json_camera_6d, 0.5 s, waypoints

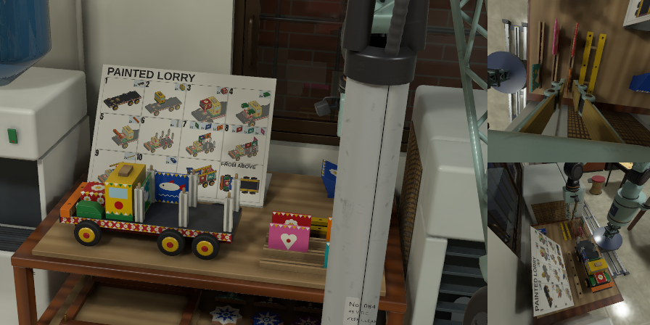R 214 84 1441, -4 91 40, 14 -39 91, 20. Camera 756, 4 -92 -40
{"arm": {"position": [0.214, 0.084, 1.441], "rotation": [-0.989, -0.096, 0.114, 0.142, -0.393, 0.908], "gripper": 0.020}}

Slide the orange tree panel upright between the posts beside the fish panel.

{"arm": {"position": [0.211, 0.111, 1.452], "rotation": [-0.988, -0.097, 0.122, 0.151, -0.385, 0.911], "gripper": 0.020}}
